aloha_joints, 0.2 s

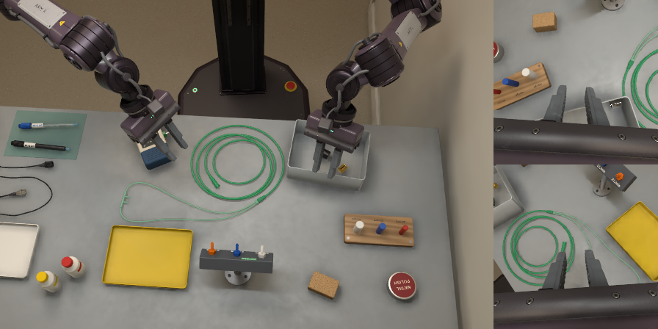R joints 71 55 -63 108 -70 -6 -93, 546 -140 980, 36 42 -83, 76 -65 0, 26. L joints 42 39 -31 103 -83 -44 -97, 582 177 928, 53 -16 -83, -53 -83 -18, 26. Torso joints 702. Camera 1042 14 1950, -42 -1 -91, 3 100 -2
[0.733, 0.678, -0.539, 1.791, -1.448, -0.767, -1.685, 0.23, 1.237, 0.961, -1.092, 1.877, -1.224, -0.112, -1.618, 0.23, 0.702]

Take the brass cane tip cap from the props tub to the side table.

[1.008, 0.805, -0.876, 1.733, -1.465, -0.515, -1.592, 0.23, 1.243, 0.809, -1.138, 1.704, -1.203, -0.121, -1.664, 0.23, 0.701]
